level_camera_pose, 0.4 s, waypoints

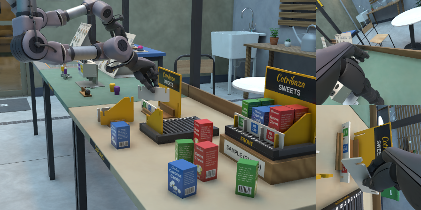R -17 328 1514, 53 82 -21, 37 0 93, 0, tips 15 40 124, 21 55 125, 5 54 125, -12 43 55, -28 40 51. L -183 208 2041, 20 97 13, -21 17 -96, 96, tips 15 12 123, 26 -105 124, 5 -106 125, -16 -106 122, -40 -102 103. Base. Camera 460, 0 25 97, 100 -1 0
R496582628553582479537500593000t500500500i500500500m500500500r500500500l500500500 L454552760520597513479517404096t500500500i500500500m500500500r500500500l500500500 B500500500

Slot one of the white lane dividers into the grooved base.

R521583606537582457576500565000t504528487i499486494m500487493 L454552760519597513478517404096
